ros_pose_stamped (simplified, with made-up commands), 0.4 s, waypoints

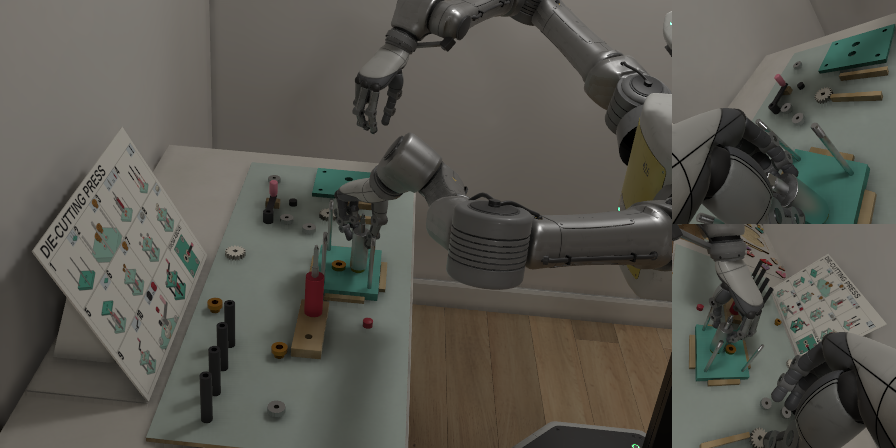R 595 -207 233, 1 0 -100, 64 77 1, 29, tips 15 28 135, 25 73 136, 7 74 135, -11 44 71. L 606 15 101, 1 -1 -100, -77 64 -2, 26, tips 15 -27 134, 27 -70 136, 7 -69 136, -11 -47 60. Base. Camera 561 1412 958, 6 -86 -51, -99 -10 5
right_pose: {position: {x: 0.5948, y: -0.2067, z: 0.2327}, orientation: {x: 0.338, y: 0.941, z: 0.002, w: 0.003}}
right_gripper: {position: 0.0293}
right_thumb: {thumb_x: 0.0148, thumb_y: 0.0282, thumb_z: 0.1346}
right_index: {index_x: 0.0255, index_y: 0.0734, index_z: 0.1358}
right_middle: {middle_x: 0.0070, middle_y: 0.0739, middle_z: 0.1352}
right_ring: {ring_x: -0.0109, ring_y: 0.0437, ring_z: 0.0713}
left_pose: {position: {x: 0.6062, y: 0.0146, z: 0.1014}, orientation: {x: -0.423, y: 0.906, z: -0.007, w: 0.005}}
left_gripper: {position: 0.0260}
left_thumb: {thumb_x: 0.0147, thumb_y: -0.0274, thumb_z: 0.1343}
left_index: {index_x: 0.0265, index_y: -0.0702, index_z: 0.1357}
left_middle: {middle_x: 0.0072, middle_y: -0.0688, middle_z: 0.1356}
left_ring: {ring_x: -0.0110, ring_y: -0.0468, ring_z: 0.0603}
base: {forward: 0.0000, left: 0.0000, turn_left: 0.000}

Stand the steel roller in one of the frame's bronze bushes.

right_pose: {position: {x: 0.5950, y: -0.2067, z: 0.2325}, orientation: {x: 0.338, y: 0.941, z: 0.001, w: 0.002}}
right_gripper: {position: 0.0294}
right_thumb: {thumb_x: 0.0143, thumb_y: 0.0281, thumb_z: 0.1346}
right_middle: {middle_x: 0.0070, middle_y: 0.0733, middle_z: 0.1351}
right_ring: {ring_x: -0.0109, ring_y: 0.0437, ring_z: 0.0714}
left_pose: {position: {x: 0.6063, y: 0.0140, z: 0.1004}, orientation: {x: -0.423, y: 0.906, z: -0.006, w: 0.004}}
left_gripper: {position: 0.0300}
left_thumb: {thumb_x: 0.0142, thumb_y: -0.0249, thumb_z: 0.1338}
left_index: {index_x: 0.0265, index_y: -0.0743, index_z: 0.1357}
left_middle: {middle_x: 0.0072, middle_y: -0.0731, middle_z: 0.1357}
left_ring: {ring_x: -0.0110, ring_y: -0.0462, ring_z: 0.0604}
base: {forward: -0.0003, left: -0.0002, turn_left: 0.000}
